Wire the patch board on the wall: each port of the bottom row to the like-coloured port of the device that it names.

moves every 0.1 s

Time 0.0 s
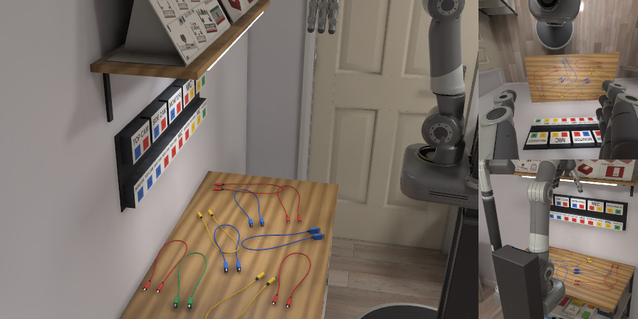C525 R569589685500600500470500405152t500408676i530590678m500590678r470590678e651574677

hold
Ri500503499r500503499
Ri500513494r500513494
Ri500520490r500520490
Ri500528482r500528482
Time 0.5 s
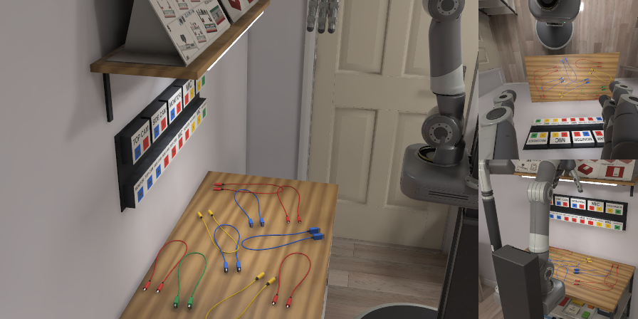C525 R569589685500600500470500405152t500408676i530605672m500590678r470605672e651574677

Ri500522485r500522485
Ri500515489r500515489
Ri500508494r500508494
hold
Rt500501500m500499500
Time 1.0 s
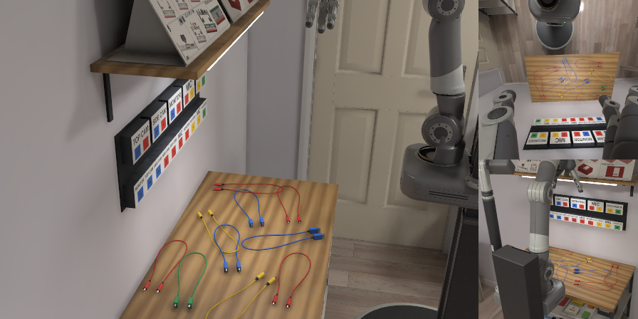C525 R569589685500600500470500405152t500407676i530624657m500590678r470624657e651574677

R500502500t500509500m500491500
R500505501t500512500m500488500
R500504501t500511500m500489500
Rt500509499m500490499
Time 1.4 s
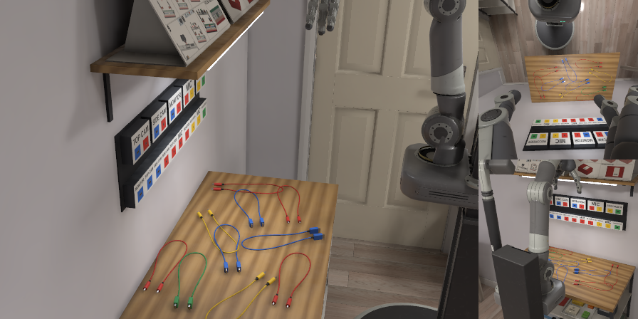C525 R569590685500600500470500405140t500417677i530624658m500580679r470624658e652574677

Rt500508499m500489499
Rt500507500m500489500
R500500500t500507500m500488500
Rt500507500m500488500
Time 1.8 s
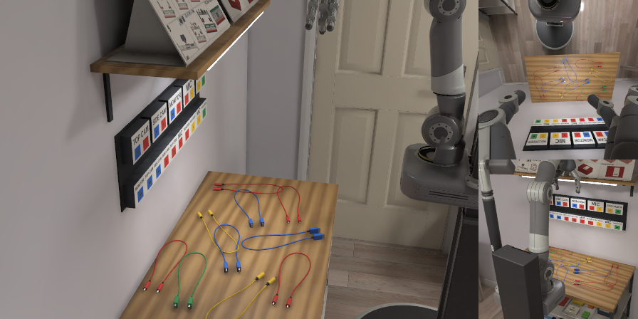C525 R569590685500600500470500405116t500426676i530624658m500566678r470624658e652574677

R499502501t500507500m500488500
R498504502501499499500t500508500m500488500
R498507503t500508500m500488500
R496511504501498498500t500509500m500488495
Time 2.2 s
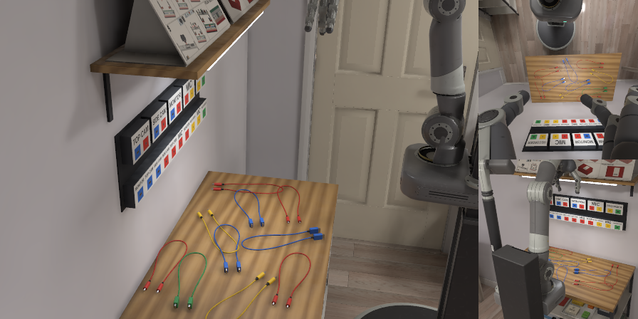C525 R568592686501600501471501404094t500434676i530624658m500551678r470624658e652574677

R495514506502498498500t500510499m500488489
R493517508502497498500t500510499m500487483
R493520508502497497500t500510500m500489487
R492524509503497497500t500509500m500489492
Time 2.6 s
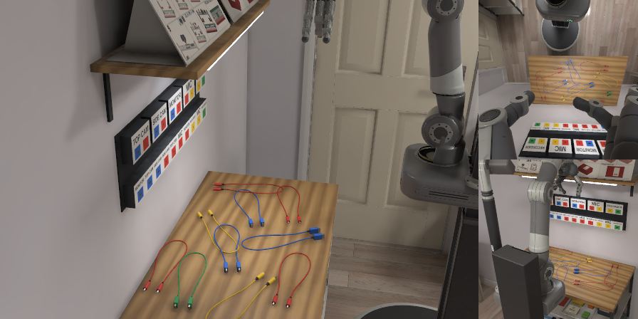C525 R565600689505600504475505403067t500444676i530624658m500535663r470624658e650574678

R490527509503496497500t500512493m500490498
R489530508502495498500t500512489m500494499
R488533508502495498500t500512485m500494499
R487536508502495498500t500513487m500496500
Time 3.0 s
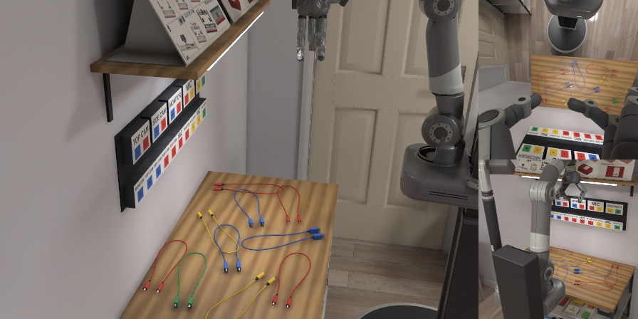C525 R561613693509599508482510402043t500459667i530624658m500526660r470624658e648574679

R486538507501495499500t500510491
R486541505501496500500t500508496m500498500
R487544504501496501500t500505499
R487546501500495501500t500505501
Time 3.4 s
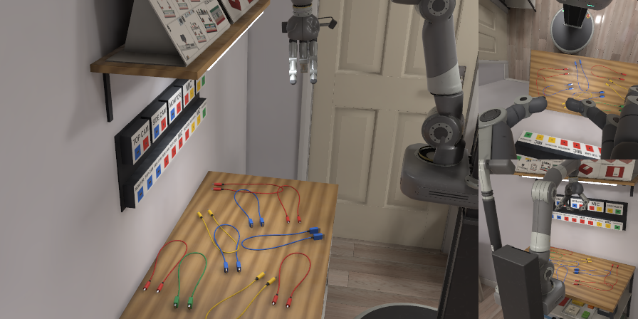C525 R555631695510599510489512401030t500470657i530624658m500523660r470624658e645575680

R487548499499496502500t500503501
R488549498498497503500t500505499i500499500m500495498r500499500
R491550496498498503500t500501500i500501499m500499500r500501499e495501498
R492551495497498503500t500504498i500499500m500494497r500499500e494501497
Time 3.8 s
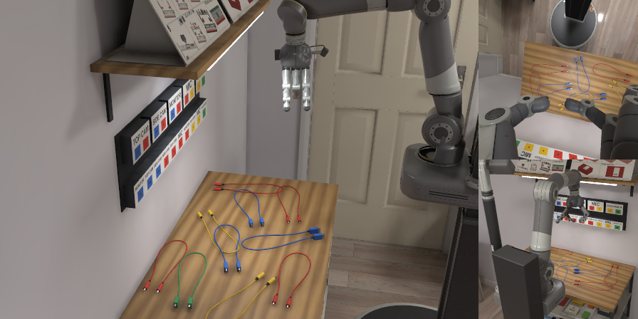C525 R550651695508599509493510401024t500473658i530622659m500521659r470622659e642576681

R493551494497499504500t500502501i500503497m500502501r500503497
R495551495497500504500i500505496r500505496
R498550497497501504500t500500501i500505496r500505496
R500549498497502504500i500505496r500505496
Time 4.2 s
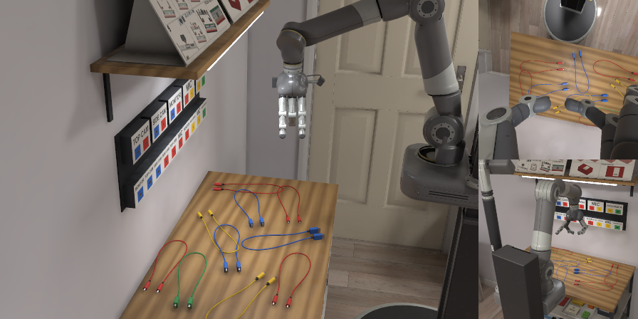C525 R547676692504600504493505400023t500475658i530623658m500521660r470623658e638577681

R502547499498503504500
R504545501498503504500
R506543503498503504500e493503500
R507541504499503504500e492503499
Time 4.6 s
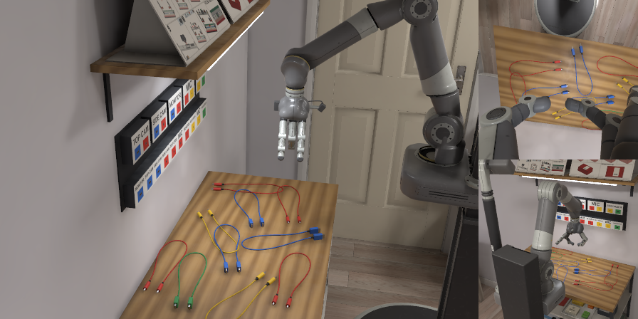C525 R548697692499600501488501401023t500475658i530625657m500522660r470625657e634578683

R508538505500503503500e492503501
R509535506500503503500e492503502
R510532506499503503500e493503502
R511528505500502502500
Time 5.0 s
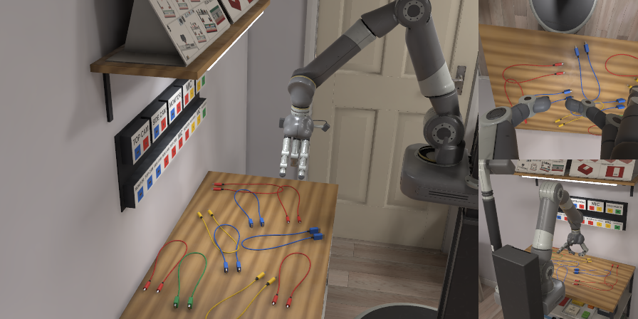C525 R552713694495600501483500401023t500475658i530625657m500522660r470625657e630580683

R510524505500502502500
R509521505500503502500
R509518505
R507514503501501501500
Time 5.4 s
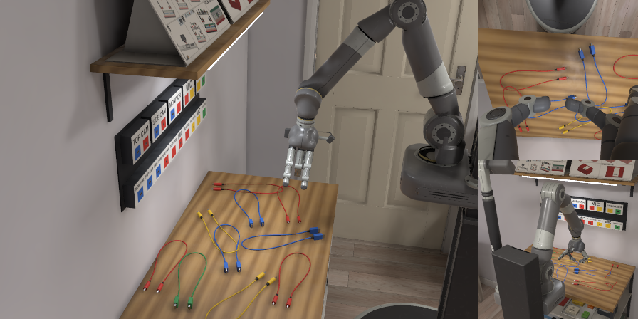C525 R556722697493600501480500402023t500475658i530625657m500522660r470625657e627581685

R506511502501501501500
R504507502500501501500
R503504502
R501502501
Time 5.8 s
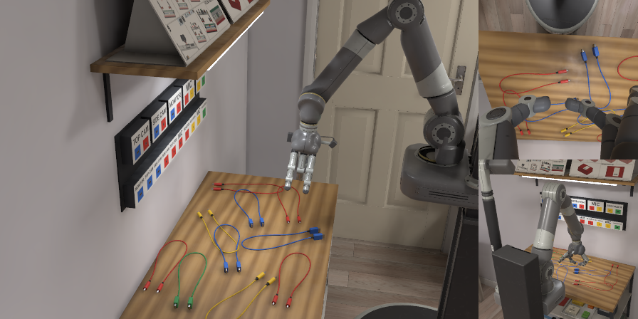C525 R558726697492600502478500402023t500475658i530625657m500522660r470625657e626581685

hold
hold
hold
R500498500
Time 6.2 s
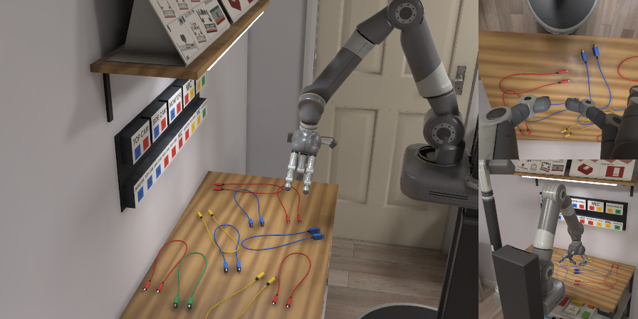C525 R558726697492600502479500402023t500475658i530625657m500522660r470625657e626582685

R500492500e499492496
R500485500e499484497
R500481500e499480499
R500483501e499482500
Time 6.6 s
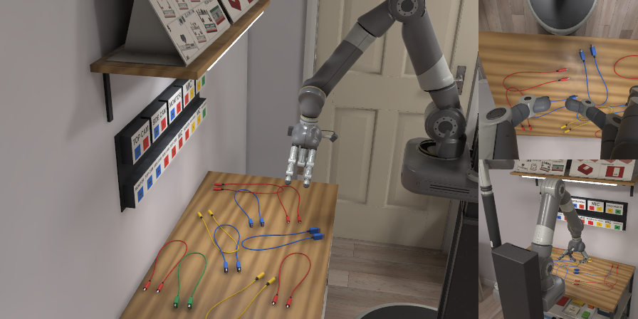C525 R558719698492600502479500402023t500475658i530625657m500522660r470625657e626576684

R500490500e499489500
Re500496500
hold
R500499500
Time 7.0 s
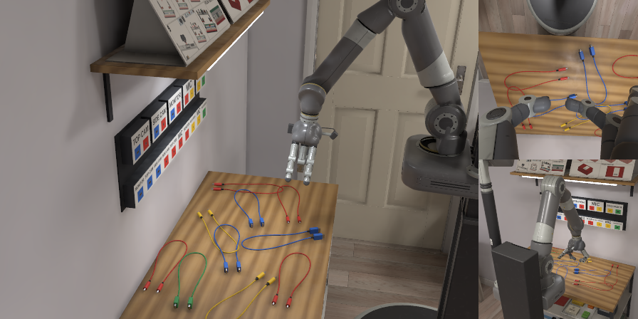C525 R558718697492600502479500402023t500475658i530625657m500522660r470625657e626573684

hold
hold
B496500500
B483500500
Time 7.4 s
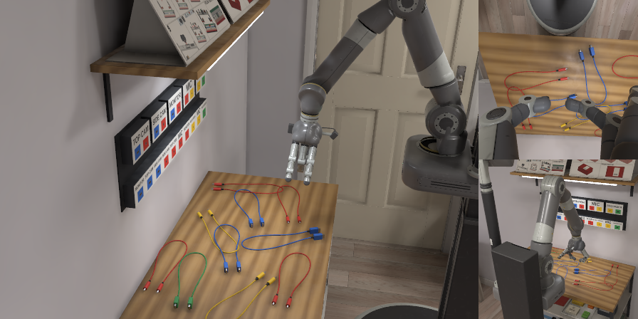C525 R559718697492600502479500402023t500475658i530625657m500522660r470625657e627573684

B467500500
B457500500
B454500500
B460500500
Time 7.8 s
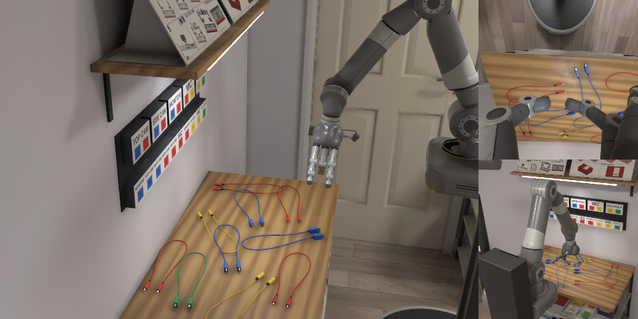C525 R577718691492600502479500402023t500475658i530625657m500522660r470625657e643573679

B474500500
B490500501
B500500508
B502500520
